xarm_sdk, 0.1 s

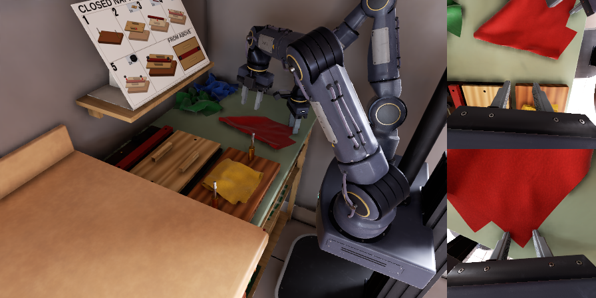R 354 -242 13, 1 0 -100, 57 -82 0, 42. L 479 -59 181, 10 0 -100, -99 13 -10, 41. Base. Camera 161 797 680, 35 -71 -61, -89 -45 1
right.set_servo_cartesian([354.5, -242.0, 13.2, 180.0, -0.4, 34.5])
right.set_gripper_position(323)
left.set_servo_cartesian([479.4, -59.2, 181.5, -174.4, 0.6, -97.3])
left.set_gripper_position(318)
base.move(0.0, 0.0, 0.0)

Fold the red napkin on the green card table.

right.set_servo_cartesian([354.4, -242.1, 11.3, 179.9, -0.4, 34.5])
right.set_gripper_position(269)
left.set_servo_cartesian([479.6, -59.3, 181.7, -174.4, 0.6, -97.3])
